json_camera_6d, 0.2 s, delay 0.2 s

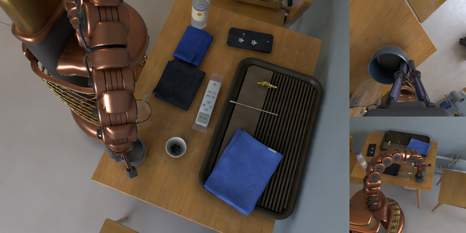R -176 124 948, -16 41 90, -86 38 -33, 5. Camera 999, -1 -33 -94
{"arm": {"position": [-0.176, 0.124, 0.948], "rotation": [0.481, 0.825, -0.296, -0.862, 0.385, -0.330], "gripper": 0.005}}

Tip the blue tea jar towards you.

{"arm": {"position": [-0.176, 0.124, 0.954], "rotation": [0.481, 0.827, -0.289, -0.859, 0.379, -0.344], "gripper": 0.000}}
